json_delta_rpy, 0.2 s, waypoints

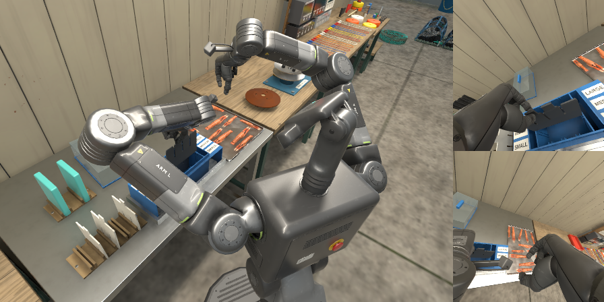R 433 52 1309, 0 0 -100, 100 0 0, 19, tips 15 23 124, 15 71 125, 7 44 75, -10 40 66, -21 39 59. L 452 211 1112, 9 0 -100, -78 -62 -7, 0, tips 15 -39 124, 17 -52 125, 7 -45 62, -10 -43 56, -22 -42 51. Base. Camera -274 393 1753, 65 -35 -68, -41 -91 7

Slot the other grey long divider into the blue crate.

{"right": {"position": {"x": -0.3, "y": -0.2, "z": 0.5}, "rotation": {"roll": 0.2, "pitch": -0.2, "yaw": 0.0}, "thumb": {"thumb_x": 0.0, "thumb_y": 0.5, "thumb_z": 0.4}, "index": {"index_x": 0.0, "index_y": 0.1, "index_z": 0.3}, "middle": {"middle_x": 0.0, "middle_y": 0.0, "middle_z": 0.1}, "ring": {"ring_x": -0.4, "ring_y": 0.0, "ring_z": 0.0}, "little": {"little_x": 0.3, "little_y": 0.0, "little_z": -0.2}}, "left": {"position": {"x": 0.0, "y": 0.1, "z": -8.5}, "rotation": {"roll": 0.0, "pitch": -0.1, "yaw": -0.1}, "thumb": {"thumb_x": 3.4, "thumb_y": -12.9, "thumb_z": -4.3}, "index": {"index_x": 2.0, "index_y": 13.2, "index_z": -5.3}, "middle": {"middle_x": 0.0, "middle_y": 0.9, "middle_z": 0.8}, "ring": {"ring_x": -0.2, "ring_y": -0.3, "ring_z": -0.1}, "little": {"little_x": 0.8, "little_y": 0.6, "little_z": 1.7}}, "base": {"forward": 0.1, "left": 0.0, "turn_left": 0.0}}
